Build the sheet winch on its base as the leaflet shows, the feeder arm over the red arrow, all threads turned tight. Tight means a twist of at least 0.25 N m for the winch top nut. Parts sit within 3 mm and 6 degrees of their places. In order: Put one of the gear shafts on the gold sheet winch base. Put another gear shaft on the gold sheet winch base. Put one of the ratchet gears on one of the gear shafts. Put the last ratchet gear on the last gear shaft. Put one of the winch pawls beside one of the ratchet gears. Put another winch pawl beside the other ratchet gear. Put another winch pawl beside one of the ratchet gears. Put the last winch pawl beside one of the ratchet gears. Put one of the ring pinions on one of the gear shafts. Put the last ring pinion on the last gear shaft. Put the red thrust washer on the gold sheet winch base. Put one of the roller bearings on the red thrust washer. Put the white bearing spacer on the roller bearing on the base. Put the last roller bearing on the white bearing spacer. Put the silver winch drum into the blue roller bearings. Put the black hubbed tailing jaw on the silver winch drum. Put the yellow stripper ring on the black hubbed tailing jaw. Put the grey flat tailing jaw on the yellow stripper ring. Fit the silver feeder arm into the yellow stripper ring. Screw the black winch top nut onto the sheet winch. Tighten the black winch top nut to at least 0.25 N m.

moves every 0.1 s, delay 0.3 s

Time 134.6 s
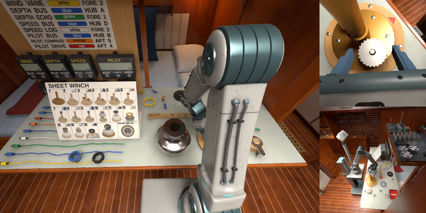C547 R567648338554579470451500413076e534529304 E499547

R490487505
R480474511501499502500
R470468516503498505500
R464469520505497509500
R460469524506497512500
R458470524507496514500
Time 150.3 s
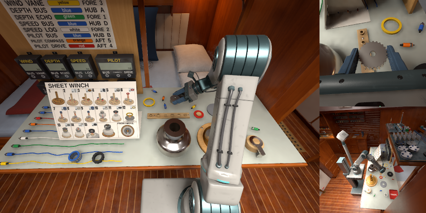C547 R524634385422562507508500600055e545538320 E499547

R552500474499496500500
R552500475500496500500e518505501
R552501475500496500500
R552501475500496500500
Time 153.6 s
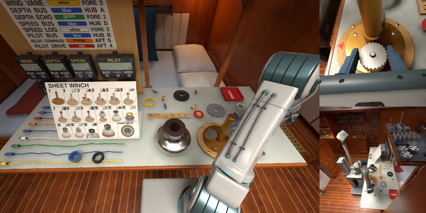C547 R588646339421561492490500600055e577547318 E499547

hold
hold
hold
hold
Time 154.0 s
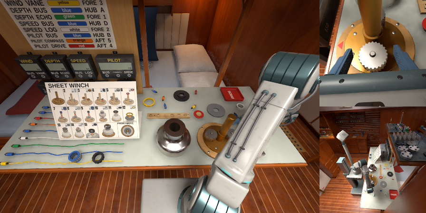C547 R588647339422562492490500600080e577547318 E499547

R513489502
R526478506500501500500
R533471514500503498500
R529471523500505496500
R510479532500507495500
R488491538500509494500
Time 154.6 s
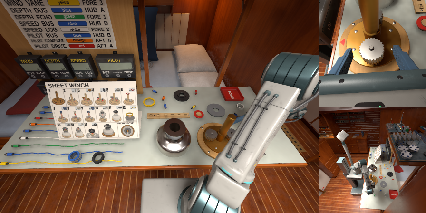C547 R595641340422562493491500600080e578547317 E499547

R469504538500509494500
R459512534500508494500
R456515532500508495500
R456515531500508495500
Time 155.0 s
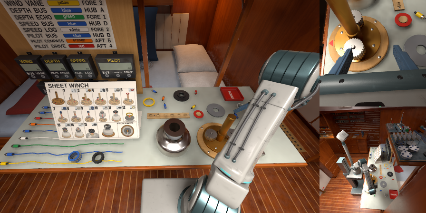C547 R596634354427568501502501600080e576546317 E499547

R455515531500507495500e472494506
R456515531500507494500
R458516530499507495500
R463516526499507496500
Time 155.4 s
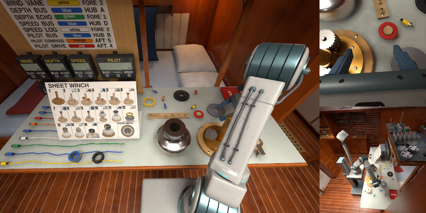C547 R578640368433574508513501599080e565542319 E499547

R475519518500505497500
R486521510
R495515504500501499500
hold
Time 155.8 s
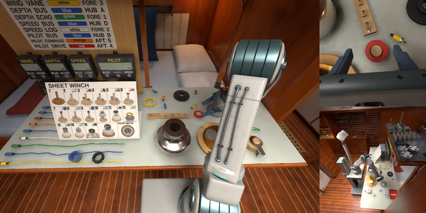C547 R562647379439578513522501597080e555541322 E499547

hold
hold
hold
hold
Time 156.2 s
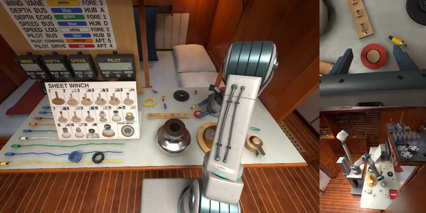C547 R559652381440579514524500597080e554543325 E499547

R500508500
R501516500
R501518500
R500514500
R500508500
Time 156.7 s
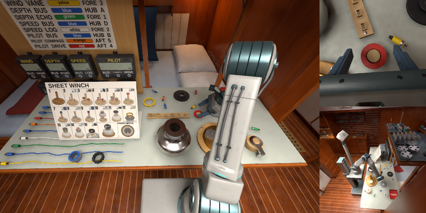C547 R559653381440579515524500597080e554544325 E499547

R500503500
hold
hold
R500500500500500500460
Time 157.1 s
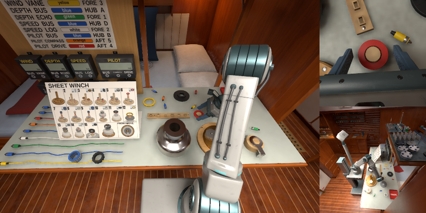C547 R559659381440579514524500597080e556547328 E499547

R500500500500500500460
R500500500500500500460
R500499500500500500490
R500498500500500500490
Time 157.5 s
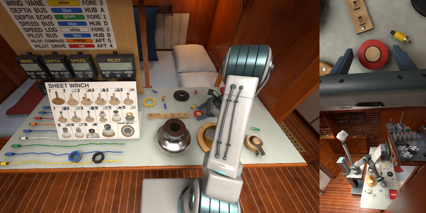C547 R560660381440579514524500597063e556547328 E499547

R500494500500500500490
R500488500
R500478499
R501470497
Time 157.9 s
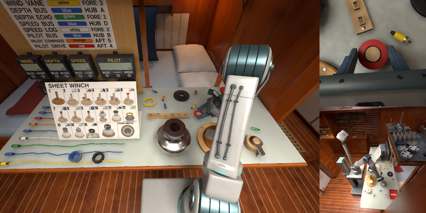C547 R559659381440579514524500597060e556547328 E499547

R504461490
R507455483
R509452478
R509452476
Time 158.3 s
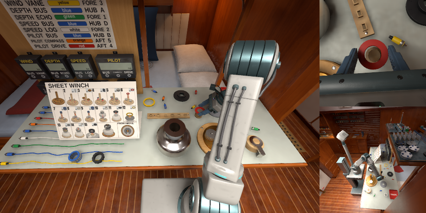C547 R560649380440579514524500597060e554542323 E499547

R509452477
R509451476
R510452475
R512455472
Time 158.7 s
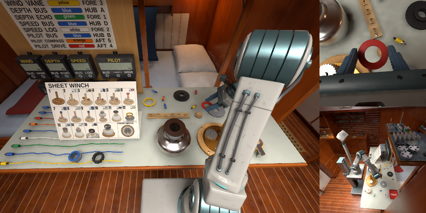C547 R564629371440579515524500597060e552533309 E499547

R514465465
R517476458
R518488454
R518498457
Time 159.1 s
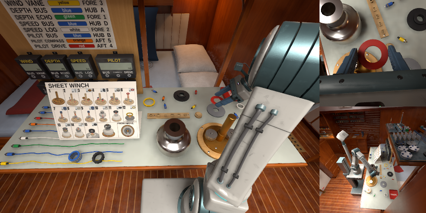C547 R568609360440579515524500597060e550526294 E499547

R513508468
R508514481
R503512492
hold
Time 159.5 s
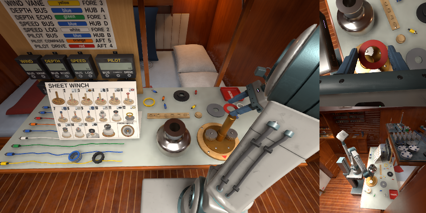C547 R575605342440579515524500597059e549523282 E499547

hold
hold
R500502501
R501504501
R501506501
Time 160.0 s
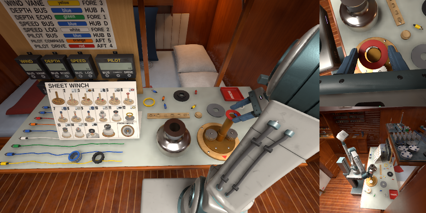C547 R577609339440579514524500597059e550523281 E499547

R500508500
R500510500
R500514500
R500521500
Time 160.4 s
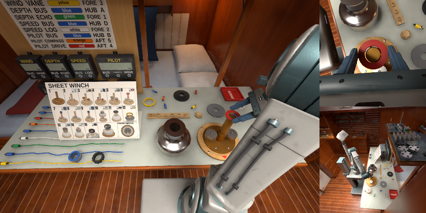C547 R577610339440579514524500597059e550523283 E499547

R500527500
R500530500
R500531500
R500531501
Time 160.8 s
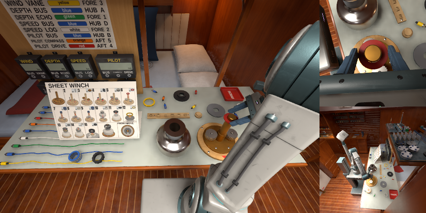C547 R577617339440579514524500597059e551524286 E499547

R500531500
R500530500
R500529500e507510522
R500521500
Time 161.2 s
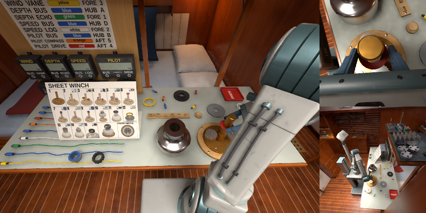C547 R577629339440579514524500597059e555526294 E499547

R500512500
R500504500
R500501500
hold
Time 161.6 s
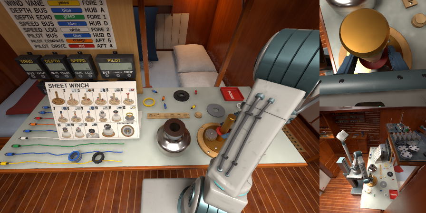C547 R576641339440579514524500597059e558530302 E499547

hold
R500501500500500499511
hold
hold
hold
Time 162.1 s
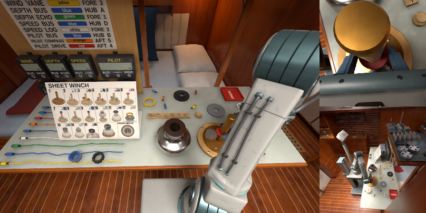C547 R577642339440579514524501597059e558531303 E499547

hold
hold
R509486498500499500500
R517470496
R516456495501497500500
